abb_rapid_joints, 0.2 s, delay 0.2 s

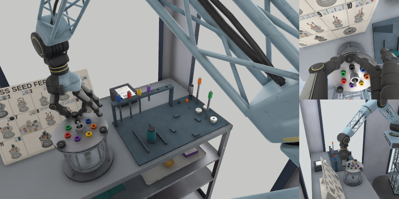R joints -40 48 -2 83 0 51 126, 658 482 197, 0 -3 -100, 5 -100 3, 23, tips 0 -24 175, 30 99 175, 0 22 178, -30 97 176. Torso joints 647. Camera 2 285 690, 81 -12 -58, -16 -99 -1
MoveAbsJ [-40.4,47.5,-1.6,83.3,-0.2,50.5,126.2], vmax, fine, tool0;
g_MoveTo 23.4;
Set_thumb [0.0,-24.3,174.8];
Set_index [30.3,98.6,175.2];
Set_middle [0.0,22.4,177.7];
Set_ring [-30.3,96.6,175.8];
Set_torso [646.6];

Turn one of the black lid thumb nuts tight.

MoveAbsJ [-40.4,47.6,-1.7,83.3,-0.2,50.5,126.3], vmax, fine, tool0;
g_MoveTo 41.9;
Set_thumb [0.0,-35.9,175.7];
Set_index [30.3,117.5,162.7];
Set_middle [0.0,30.0,177.7];
Set_ring [-30.3,117.7,162.7];
